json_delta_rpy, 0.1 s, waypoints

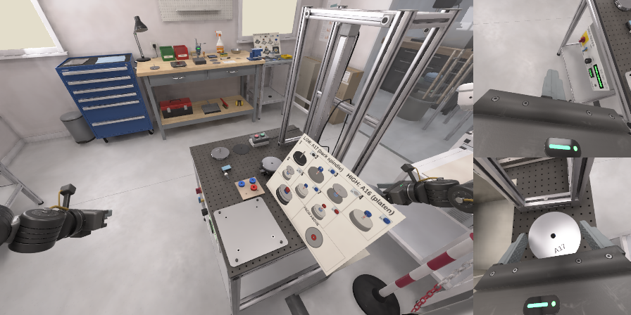R 491 -659 886, 67 21 -71, 30 -96 -1, 103. L 558 329 942, 65 -16 -74, -24 -97 0, 0. Base. Camera 134 -18 1478, 74 -16 -65, -21 -98 0

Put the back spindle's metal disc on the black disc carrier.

{"right": {"position": {"x": 19.7, "y": -10.2, "z": -9.5}, "rotation": {"roll": -0.2, "pitch": -0.4, "yaw": 2.0}, "grip": 0.80}, "left": {"position": {"x": 0.3, "y": -0.9, "z": -0.3}}, "base": {"forward": -0.1, "left": 0.0, "turn_left": -0.1}}
